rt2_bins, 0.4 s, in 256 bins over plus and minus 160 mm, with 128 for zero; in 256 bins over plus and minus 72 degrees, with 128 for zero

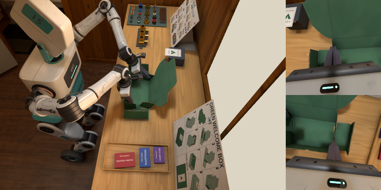R 481 -78 82, 17 1 -99, 8 -100 0, 0. L 559 151 52, 53 12 -84, 16 -99 -4, 2. Base. Camera 595 -702 1029, -4 58 -81, 99 11 2

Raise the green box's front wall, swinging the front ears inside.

0 128 128 128 128 128 128 255 117 127 123 130 100 128 254 128 128 128
